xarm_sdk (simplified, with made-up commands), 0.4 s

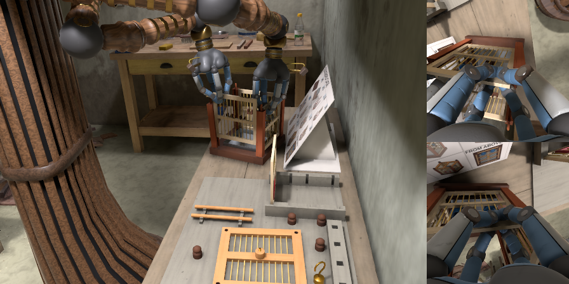R 661 104 191, -10 -20 -97, -92 -36 17, 0, tips 0 -3 174, 8 2 176, -6 11 176, -7 3 176. L 485 122 233, 20 -9 -98, -93 -33 -16, 0, tips 0 5 177, 7 0 177, -1 -11 178, -9 -4 175. Camera 583 -1123 673, -9 89 -44, 100 7 -7
right.set_servo_cartesian([660.6, 104.0, 190.9, 170.0, -8.4, -67.1])
right.set_gripper_position(0)
right.move_thumb(0.0, -2.6, 174.0)
right.move_index(7.9, 2.4, 176.3)
right.move_middle(-5.8, 11.4, 176.4)
right.move_ring(-6.8, 2.9, 176.2)
left.set_servo_cartesian([485.1, 121.9, 233.0, -170.8, -8.6, -71.9])
left.set_gripper_position(0)
left.move_thumb(0.0, 4.9, 176.5)
left.move_index(6.6, -0.5, 176.7)
left.move_middle(-1.4, -10.7, 177.7)
left.move_ring(-9.0, -4.4, 175.0)

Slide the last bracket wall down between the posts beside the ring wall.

right.set_servo_cartesian([672.4, 100.6, 189.5, 170.8, -9.1, -67.6])
right.move_thumb(0.0, 19.9, 155.9)
right.move_index(-31.1, -0.1, 142.3)
right.move_middle(0.0, -27.1, 145.0)
right.move_ring(31.4, 0.3, 142.9)
left.set_servo_cartesian([472.4, 123.6, 233.5, -171.4, -8.4, -71.7])
left.move_thumb(0.0, -22.5, 155.3)
left.move_index(-32.0, -0.4, 142.1)
left.move_middle(-0.4, 31.7, 141.6)
left.move_ring(25.0, 0.0, 144.9)
